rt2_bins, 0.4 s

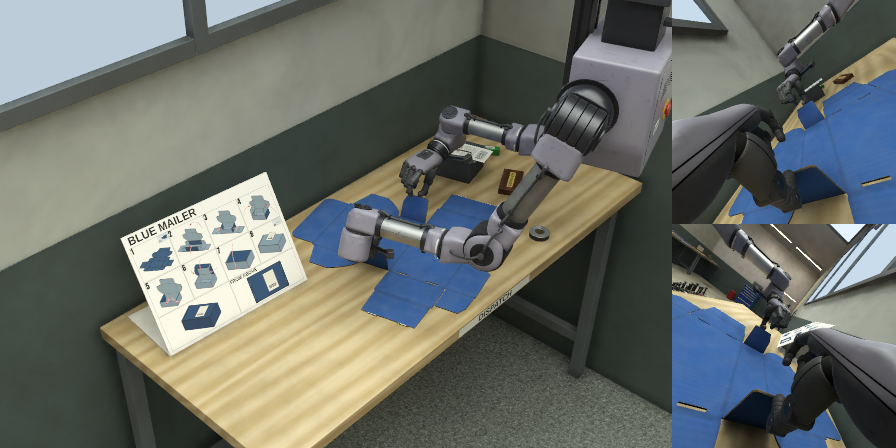R 520 -114 84, 13 47 -87, 23 84 49, 26, tips 17 19 107, 24 76 110, 5 44 74, -11 40 66, -27 37 60. L 521 119 83, 14 -47 -87, -22 84 -49, 26, tips 17 -19 107, 24 -76 109, 5 -44 75, -11 -40 67, -27 -37 59. Base. Camera -286 1792 1451, 39 -71 -58, -88 -48 -1

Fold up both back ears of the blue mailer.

0 127 159 119 128 128 128 183 128 127 129 128 128 128 128 128 128 128 128 128 128 128 128 127 98 119 128 128 128 182 127 130 128 128 128 128 128 128 128 128 128 128 128 128 128 128 128 128
